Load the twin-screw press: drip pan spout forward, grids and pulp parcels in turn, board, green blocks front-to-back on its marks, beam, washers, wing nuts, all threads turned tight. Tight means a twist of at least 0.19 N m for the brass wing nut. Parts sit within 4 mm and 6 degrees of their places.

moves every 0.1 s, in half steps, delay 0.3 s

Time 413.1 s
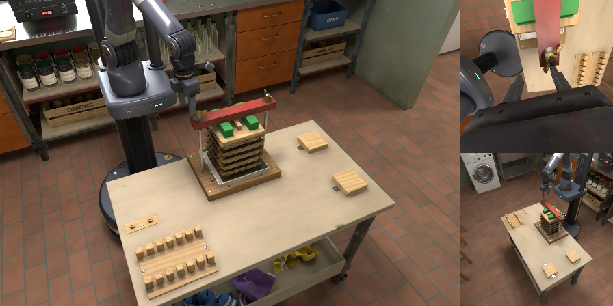C544 R466678490500600499565499424057e415570536

R544500453501468498500
R510500433501468498500
R472500430498468499500
R439500458498468499500
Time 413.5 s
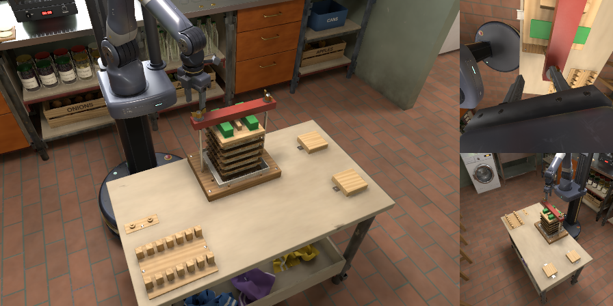C544 R476678488500600500580500439056e421572533

R428500497500468500500
R448500534500468500500
R477500555500468500500
R521500550500468500500
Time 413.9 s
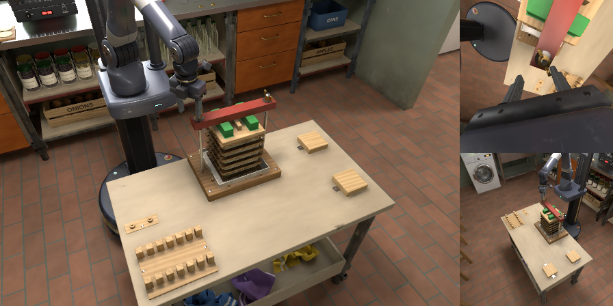C544 R466678479501600499592499461057e417572531

R553500526502468501500
R561500485502468501500
R548500448500468500500
R512500429498468499500
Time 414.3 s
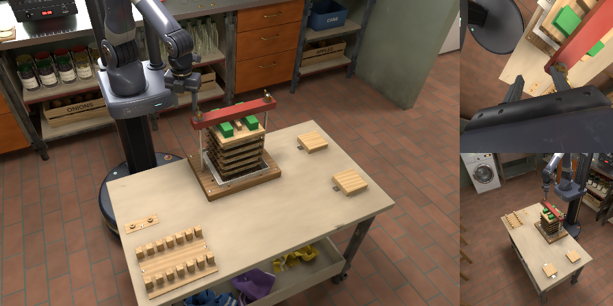C544 R469678488500600499599500484055e417571535

R474500431500468497500
R444498462501468498500
R435500497500468500500
R454500533497468500500
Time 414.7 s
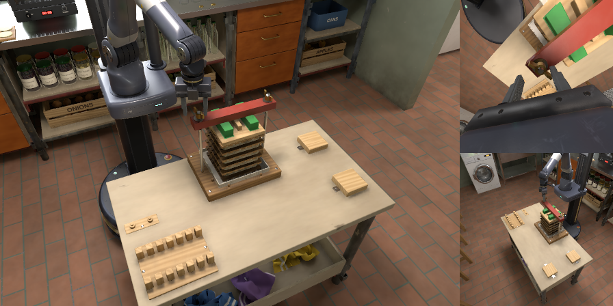C544 R472679475501600500600499509057e422574527

R486500557497468500500
R528498550499468502500
R558498525502468501500
R565500483502466501500
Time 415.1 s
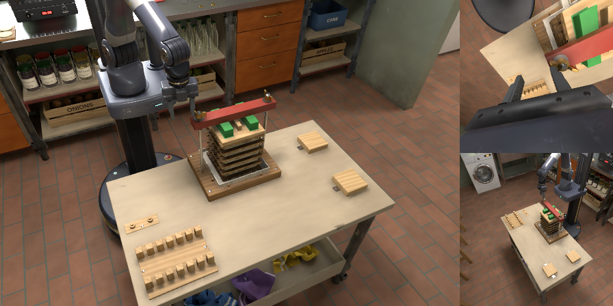C544 R464679480501600499594500533056e416571532

R551500448501466498500
R516500430500468497500
R477500433500470497500
R449500465500470500500
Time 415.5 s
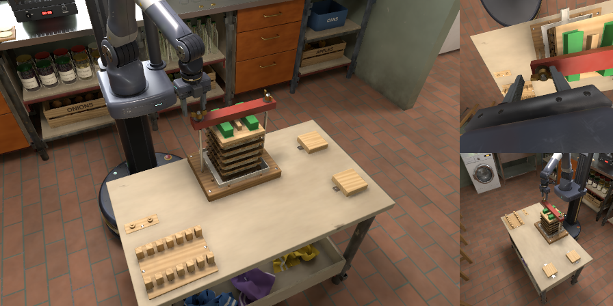C544 R476679478500600499583501556056e423575527

R437500501500468500500
R461500540498466499500
R494500560499468502500
R535498550499468502500
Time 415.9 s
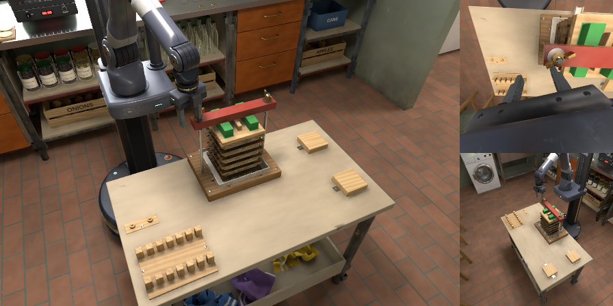C544 R468679470501600500567500574057e421575525

R563500526502466501500
R564500487502468501500
R550500455501470498500
R527500463500482497500
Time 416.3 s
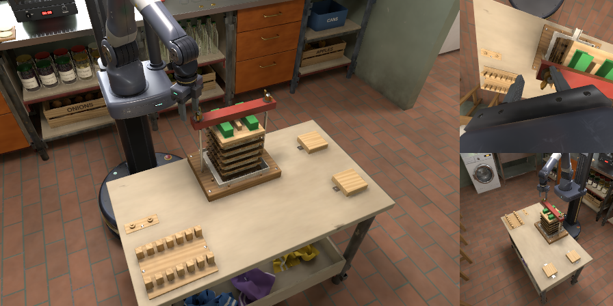C544 R473679479500600499546501589056e422574528

R508498486
hold
hold
R494500508500508500480
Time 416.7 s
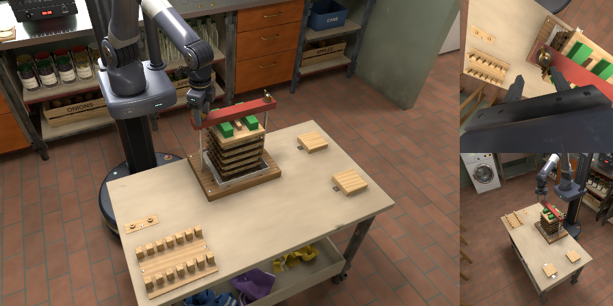C544 R480679473500600499533501594057e427577524

R491500516500516500500
R487500525500526500500
R483502530500532500500
R486506529500532500500
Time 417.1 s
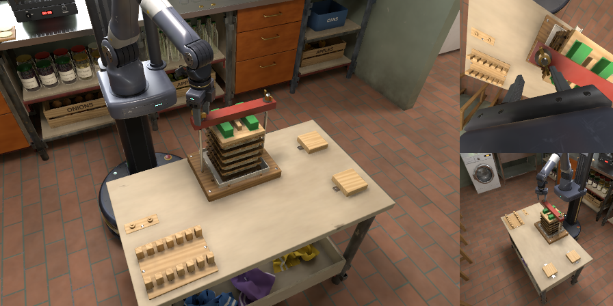C544 R480679474500600499539501592047e426577525

R488510523500530500500
R492514514500522500500
R496514505500514500500
R497510500500508500500
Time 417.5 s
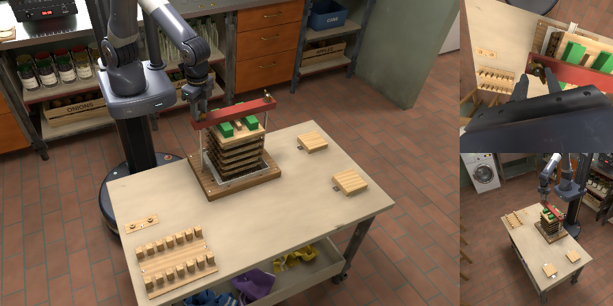C544 R477681480500600499559501580036e424575528

hold
hold
hold
R500498500501500498464
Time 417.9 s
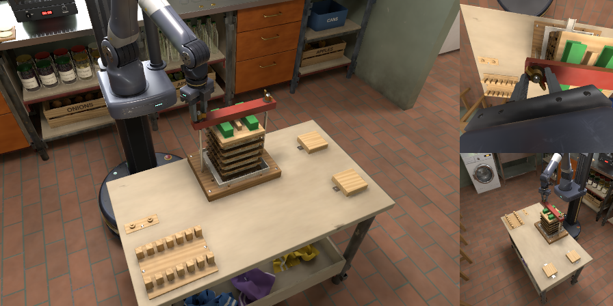C544 R477683481500600499565501576036e425575527

hold
hold
hold
hold
hold
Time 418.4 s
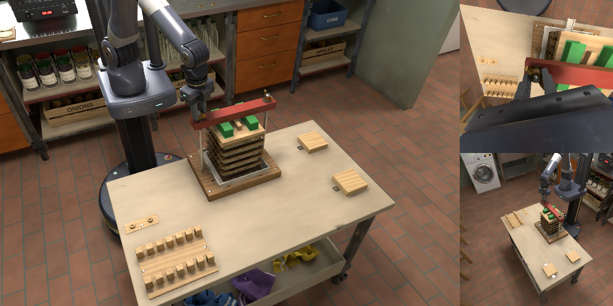C544 R477683481501600499565500576021e425575527

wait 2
R497498500500518500500
R497498500500538500500
R497500500500546500500
R497500500500546500500
R497500500500546500500
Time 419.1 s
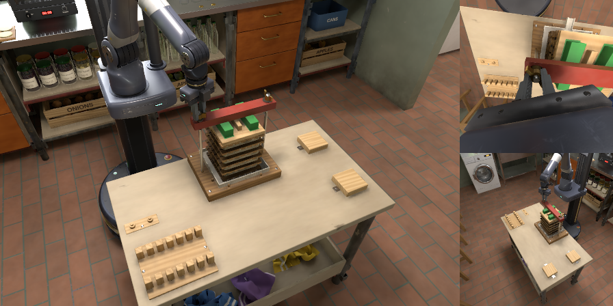C544 R477683481501600499572500569021e425575527

R497500500500544500500
R497500500500544500500
R497500500500546500500
R497500500500548500500
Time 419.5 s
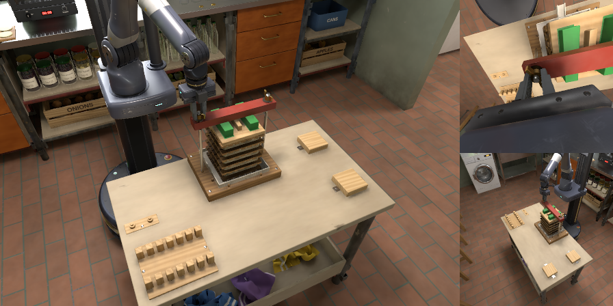C544 R477683481501600499591500541021e425575527

R497500500500548500500
R497500500500546500500
R497500500500544500500
R497498500500528500500
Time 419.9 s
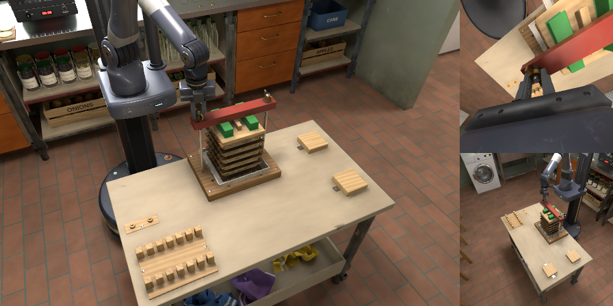C544 R477683481501600499600500508021e425575527

hold
hold
R497498500500504500500
R497498500500508500500
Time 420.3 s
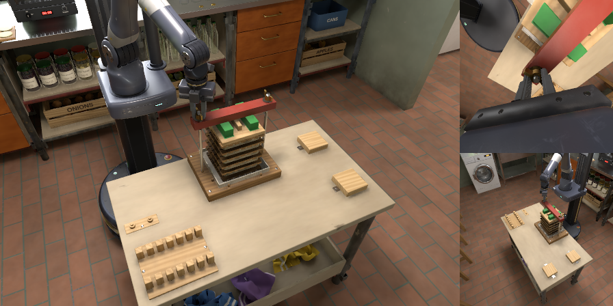C544 R477683481500600499599500484022e425575527

hold
hold
R497498500500502500514
hold
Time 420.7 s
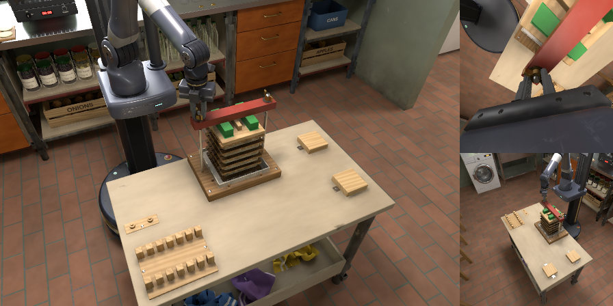C544 R477683481500600499598500481022e425575527

hold
hold
hold
hold
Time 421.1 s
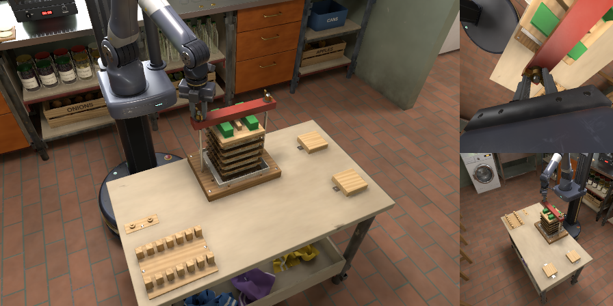C544 R477683481500600499598500480036e425575527

R498492499501500498540
R497484500501502498540
R496468502500502500538
R495452506
R491438516
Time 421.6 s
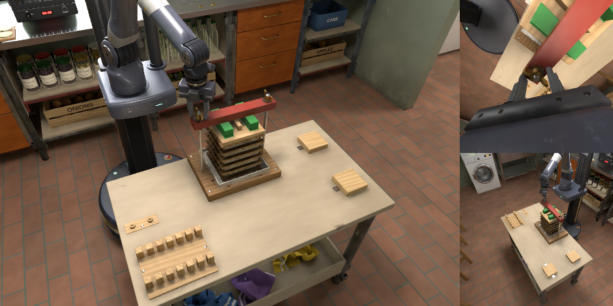C544 R477681481501600500598499480051e424575528

R486426527
R481420540
R476420550
R475432548
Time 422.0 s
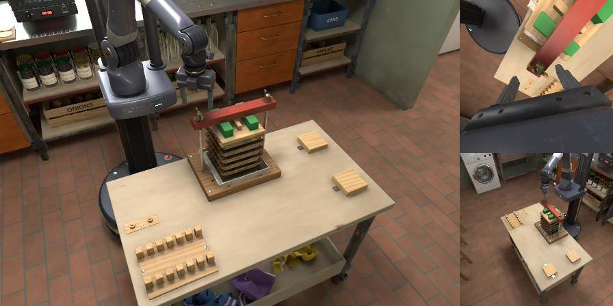C544 R475668484501600499598499479080e418571534

R477444542
R483464530
R490478517
R495490506
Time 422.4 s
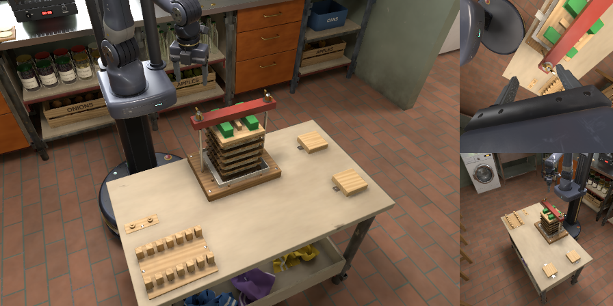C544 R470653494501600499598499479080e407568545

R499496502
hold
hold
hold
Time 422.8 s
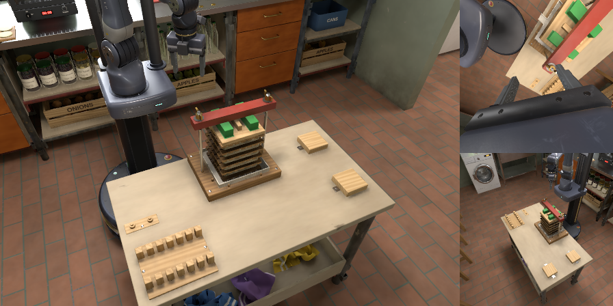C544 R469650497500600499598499479080e405567547

hold
R498500499
hold
R500500500
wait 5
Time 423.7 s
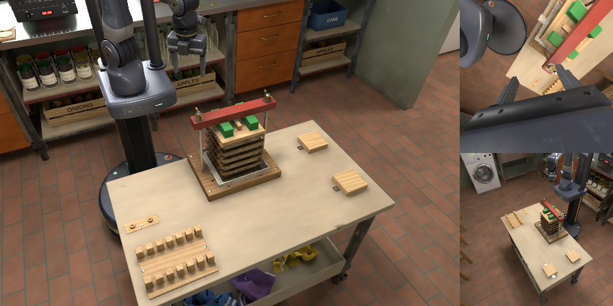C544 R470650497500600499598499479080e405568547

hold
hold
hold
hold
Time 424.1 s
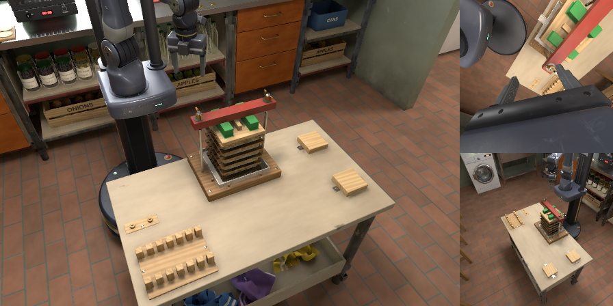C544 R470650497500600499598499479080e405568547

hold
hold
hold
hold
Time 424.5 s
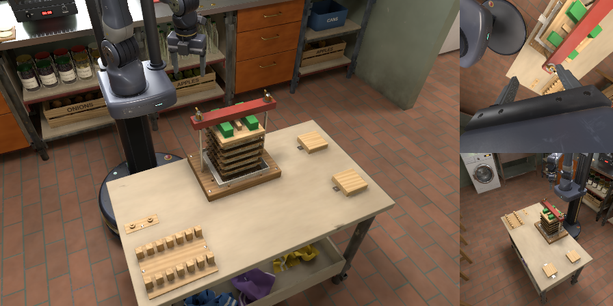C544 R470650497500600499598499479080e405568547

done
